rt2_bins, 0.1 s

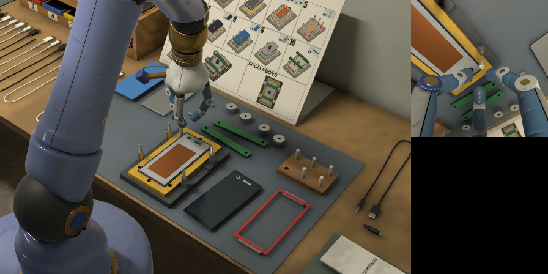R 482 109 78, 1 4 -100, 93 36 3, 21, tips 0 -18 146, 16 9 147, -16 9 146. Base. Camera -268 -530 865, 60 47 -65, 63 -78 2

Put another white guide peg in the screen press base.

0 135 114 130 126 128 125 217 128 128 128 128 128 128 128 128 128 128 128 128
